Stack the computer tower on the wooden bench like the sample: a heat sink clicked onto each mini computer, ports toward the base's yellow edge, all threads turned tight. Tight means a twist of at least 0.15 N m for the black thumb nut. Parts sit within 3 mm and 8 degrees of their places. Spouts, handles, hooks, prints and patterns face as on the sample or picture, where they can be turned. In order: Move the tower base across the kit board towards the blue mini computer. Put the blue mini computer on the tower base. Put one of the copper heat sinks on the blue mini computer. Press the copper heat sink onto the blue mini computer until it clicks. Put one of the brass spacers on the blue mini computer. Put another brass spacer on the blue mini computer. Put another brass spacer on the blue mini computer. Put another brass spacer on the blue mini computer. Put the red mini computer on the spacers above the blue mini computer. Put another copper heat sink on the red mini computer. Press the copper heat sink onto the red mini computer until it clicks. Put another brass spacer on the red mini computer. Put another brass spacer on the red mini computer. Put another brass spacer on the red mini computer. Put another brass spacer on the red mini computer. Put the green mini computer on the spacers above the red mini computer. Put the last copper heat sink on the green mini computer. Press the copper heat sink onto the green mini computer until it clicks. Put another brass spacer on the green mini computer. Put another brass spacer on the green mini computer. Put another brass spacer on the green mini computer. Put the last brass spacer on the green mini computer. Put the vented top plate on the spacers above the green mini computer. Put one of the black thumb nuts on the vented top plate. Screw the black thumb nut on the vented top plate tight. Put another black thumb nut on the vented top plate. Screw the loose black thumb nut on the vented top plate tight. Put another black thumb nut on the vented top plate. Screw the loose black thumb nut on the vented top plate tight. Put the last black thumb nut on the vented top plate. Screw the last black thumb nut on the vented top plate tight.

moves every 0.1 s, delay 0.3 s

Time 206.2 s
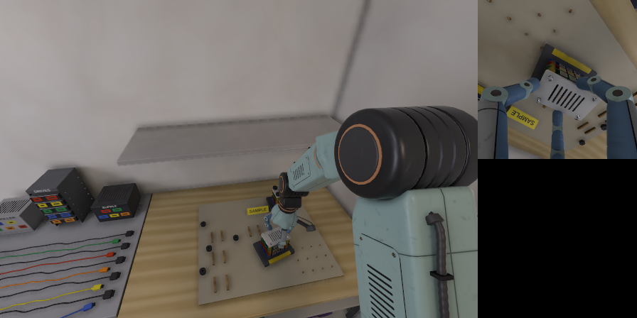C534 R544655355497600502407498462062t500462646i535520646m466520646e550527296

R500502500
hold
R500502501
hold
R500502501
R500503501
R500502502
R500500501
hold
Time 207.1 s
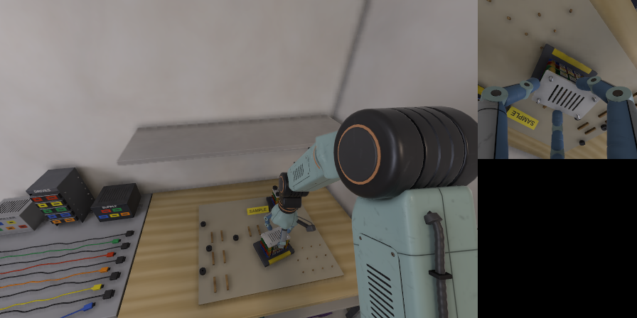C534 R544655355497600502407498462062t500462646i534520646m466520646e550528297

R500500501
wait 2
Rt500502499i495498499m505498499
R500499501t500499500i499500500m499500500
Rt500498500i502501500m498501500
Rt500496500i503502500m496502500
Rt500489500i508504500m492505500
Ri508504500
R500499499t500506500i496497500m504497501
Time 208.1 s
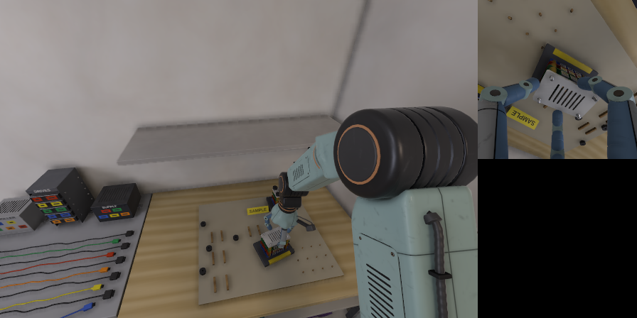C534 R544655356497600502407498462065t500461646i537522646m465520646e550527296

R500492499t500512500i490494500m510494501
R498483500t500512500
R490482502t500512500i490494500m510494500
R480488504t500510500i490494500m510494500
R469495507499500499500t500505500i490494500m505497500
